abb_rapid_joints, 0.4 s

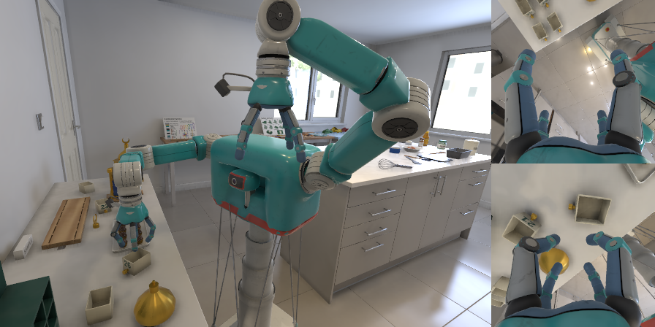R joints 83 31 -65 83 -94 97 90, 492 -79 141, -2 -1 -100, -92 39 1, 55, tips 0 -34 124, 34 0 123, 0 34 123, -34 0 123. L joints 137 77 -94 88 -50 114 -47, 378 318 483, 0 0 -100, 0 -100 0, 126, tips 0 73 123, 73 0 123, 0 -73 123, -73 0 123. Torso joints 415. Base. Camera 731 604 577, -69 -67 -27, -70 71 4
T_ROB_R: MoveAbsJ [83.2,30.7,-64.9,82.6,-94.4,96.5,89.9], vmax, fine, tool0;
T_ROB_R: g_MoveTo 55.1;
T_ROB_R: Set_thumb [0.0,-34.3,123.5];
T_ROB_R: Set_index [34.2,0.0,123.3];
T_ROB_R: Set_middle [0.0,34.2,123.1];
T_ROB_R: Set_ring [-34.3,0.0,123.1];
T_ROB_L: MoveAbsJ [137.1,76.8,-94.2,87.6,-50.4,114.0,-46.7], vmax, fine, tool0;
T_ROB_L: g_MoveTo 126.1;
T_ROB_L: Set_thumb [0.0,72.7,123.1];
T_ROB_L: Set_index [72.8,0.0,123.1];
T_ROB_L: Set_middle [0.0,-72.8,123.1];
T_ROB_L: Set_ring [-72.8,0.0,123.1];
Set_torso [415.1];
Set_base [0.0,0.0,0.0];

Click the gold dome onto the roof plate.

T_ROB_R: MoveAbsJ [88.9,13.7,-67.4,62.3,-96.0,93.5,77.4], vmax, fine, tool0;
T_ROB_R: Set_thumb [0.0,-34.2,123.6];
T_ROB_R: Set_index [34.1,0.0,123.3];
T_ROB_R: Set_middle [0.0,34.5,123.1];
T_ROB_R: Set_ring [-34.2,0.0,123.2];
Set_base [0.2,0.0,0.0];
